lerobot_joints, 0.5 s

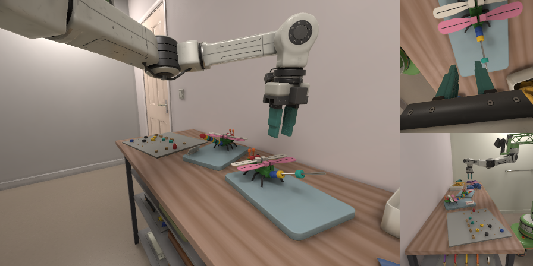R joints -56 81 82 84 -76 -99 60, 844 132 217, -1 8 -100, 100 7 0, 33. Torso joints 517. Base. Camera 518 -255 325, 26 94 -23, 96 -27 -1
{"j1.pos": -56.4, "j2.pos": 80.6, "j3.pos": 82.0, "j4.pos": 84.0, "j5.pos": -76.0, "j6.pos": -99.2, "j7.pos": 60.5, "grip.pos": 35, "t1.pos": 516.8, "forward.pos": 0.0, "left.pos": 0.0, "turn_left.pos": 0.0}

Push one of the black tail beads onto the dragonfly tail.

{"j1.pos": -56.5, "j2.pos": 80.6, "j3.pos": 82.0, "j4.pos": 84.0, "j5.pos": -76.0, "j6.pos": -99.1, "j7.pos": 60.6, "grip.pos": 35, "t1.pos": 516.8, "forward.pos": 3.8, "left.pos": 43.7, "turn_left.pos": 5.1}
